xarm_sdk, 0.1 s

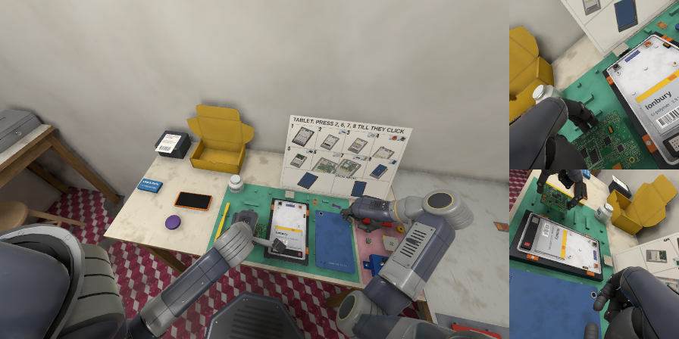R 411 -251 107, 0 1 -100, 42 91 1, 7, tips 18 31 107, 18 63 108, 7 43 74, -10 40 66, -22 39 59. L 347 70 54, -1 -1 -100, -100 -2 1, 68, tips 15 -6 124, 24 -89 125, 6 -88 125, -10 -41 58, -21 -40 53. Base. Camera 106 14 696, 62 11 -78, 18 -98 0
right.set_servo_cartesian([411.2, -250.7, 106.7, 179.6, 0.0, 155.0])
right.set_gripper_position(60)
right.move_thumb(17.6, 31.3, 106.5)
right.move_index(17.8, 62.9, 108.1)
right.move_middle(6.6, 43.2, 74.1)
right.move_ring(-9.5, 40.1, 65.8)
right.move_little(-21.7, 39.2, 59.1)
left.set_servo_cartesian([346.6, 70.0, 53.7, 179.5, -0.3, -88.7])
left.set_gripper_position(600)
left.move_thumb(14.7, -5.8, 124.2)
left.move_index(23.6, -88.6, 125.2)
left.move_middle(6.0, -88.5, 125.2)
left.move_ring(-9.5, -40.6, 57.9)
left.move_little(-21.0, -39.6, 52.6)
base.move(0.0, 0.0, 0.0)

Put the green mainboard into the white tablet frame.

right.set_servo_cartesian([411.4, -251.0, 106.6, 179.6, 0.0, 155.0])
right.move_thumb(17.6, 31.2, 106.7)
right.move_middle(6.6, 43.3, 73.6)
right.move_ring(-9.6, 39.6, 65.3)
right.move_little(-21.6, 39.1, 59.1)
left.set_servo_cartesian([373.9, 33.6, 51.7, 178.9, -0.3, -89.2])
left.set_gripper_position(471)
left.move_thumb(14.9, -15.0, 124.2)
left.move_index(22.9, -84.3, 125.5)
left.move_middle(6.0, -83.0, 124.9)
left.move_ring(-10.1, -41.1, 56.9)
left.move_little(-21.0, -40.6, 51.8)
base.move(-0.2, -0.1, 0.0)
